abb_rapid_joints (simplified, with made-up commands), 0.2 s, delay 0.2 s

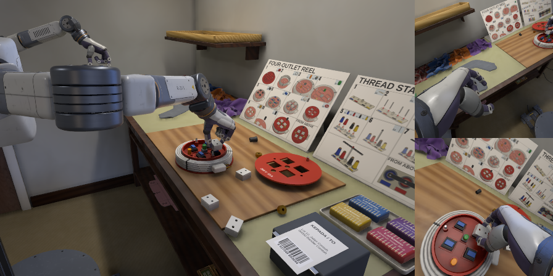R joints 104 66 -111 102 73 -47 52, 600 -316 875, 0 19 -98, 100 -7 -1, 13, tips 15 27 124, 15 66 125, 7 45 63, -10 43 56, -22 42 51. L joints 69 96 -49 116 114 -68 16, 422 359 1030, -10 -36 -93, -97 23 2, 27, tips 15 -14 124, 21 -77 125, 6 -34 76, -9 -32 67, -20 -34 61. Torso joints 588. Base. Camera 162 -966 1225, 49 78 -39, 85 -53 0
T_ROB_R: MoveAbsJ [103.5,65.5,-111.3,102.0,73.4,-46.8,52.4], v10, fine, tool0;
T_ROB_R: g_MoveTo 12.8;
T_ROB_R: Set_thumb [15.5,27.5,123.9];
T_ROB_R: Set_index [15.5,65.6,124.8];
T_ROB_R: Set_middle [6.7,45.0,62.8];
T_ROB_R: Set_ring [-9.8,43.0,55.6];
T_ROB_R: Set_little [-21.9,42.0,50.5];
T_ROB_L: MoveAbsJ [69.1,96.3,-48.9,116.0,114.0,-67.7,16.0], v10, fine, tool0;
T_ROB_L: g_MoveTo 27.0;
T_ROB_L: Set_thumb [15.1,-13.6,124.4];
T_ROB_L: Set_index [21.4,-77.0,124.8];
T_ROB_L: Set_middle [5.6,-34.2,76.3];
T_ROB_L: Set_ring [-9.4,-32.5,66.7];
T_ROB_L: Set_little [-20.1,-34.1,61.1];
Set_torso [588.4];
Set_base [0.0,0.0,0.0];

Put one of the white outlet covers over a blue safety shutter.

T_ROB_R: MoveAbsJ [103.8,61.2,-111.6,97.3,78.2,-52.8,49.2], v100, fine, tool0;
T_ROB_R: g_MoveTo 0.0;
T_ROB_R: Set_thumb [16.8,46.2,118.1];
T_ROB_R: Set_index [18.2,47.5,118.7];
T_ROB_R: Set_middle [6.7,44.6,63.0];
T_ROB_R: Set_ring [-10.1,42.4,55.8];
T_ROB_R: Set_little [-21.3,41.6,50.9];
T_ROB_L: g_MoveTo 26.9;
T_ROB_L: Set_thumb [15.3,-13.6,124.4];
T_ROB_L: Set_index [21.4,-76.8,124.8];
T_ROB_L: Set_middle [5.6,-33.9,76.5];
T_ROB_L: Set_ring [-8.9,-32.3,67.2];
T_ROB_L: Set_little [-18.8,-33.8,61.7];
